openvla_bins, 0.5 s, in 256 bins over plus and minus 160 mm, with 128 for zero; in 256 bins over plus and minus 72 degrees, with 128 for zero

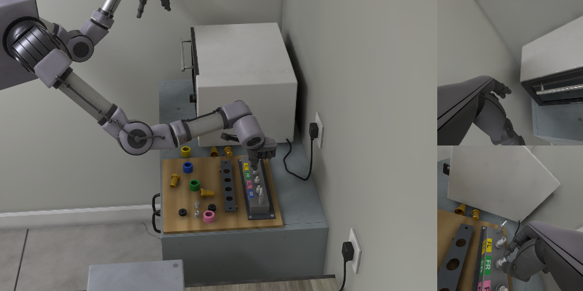R 119 59 2067, 1 81 59, 43 -54 73, 1, tips 14 34 124, 21 57 126, 5 43 68, -12 41 61, -27 38 55. L -236 -488 2390, 0 80 59, -82 34 -45, 96, tips 15 12 123, 26 -105 124, 5 -106 125, -16 -106 122, -40 -102 103. Base. Camera 1354, 0 -80 -59

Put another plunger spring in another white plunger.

128 131 130 128 128 128 0 127 125 129 128 131 129 128 128 128 128 128 128 128 128 128 128 128 128 128 128 128 255 128 128 128 128 128 128 128 128 128 128 128 128 128 128 128 128 128 128
